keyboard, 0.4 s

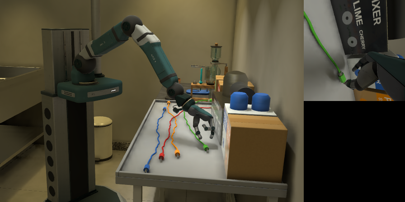R 240 482 1342, 9 83 -56, 99 -4 10, 19, tips 15 23 124, 15 70 125, 6 43 74. Base. Camera 540, 0 24 97, 100 -2 0

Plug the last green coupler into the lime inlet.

> d1 f30 s14 k1
